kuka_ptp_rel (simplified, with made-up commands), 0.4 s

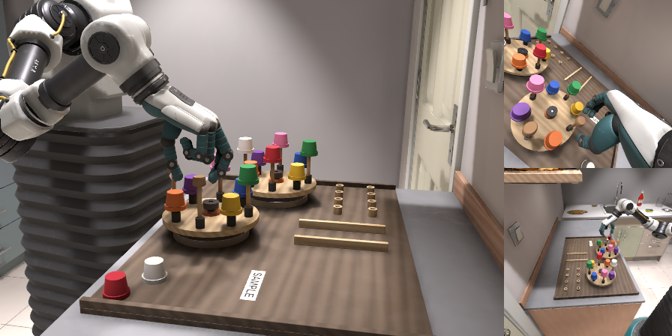R joints 30 51 99 65 -88 -8, 511 -427 140, -1 6 -100, 94 35 1, 39, tips 15 20 124, 24 74 125, 7 74 125, -10 41 65, -21 39 59. Torso joints 365. Base. Camera 866 -1086 350, -36 90 -26, 93 37 0

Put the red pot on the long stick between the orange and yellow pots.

PTP_REL {A1 -0.83, A2 6.70, A3 -9.11, A4 8.24, A5 3.79, A6 -12.19}
GRIP(39.4)
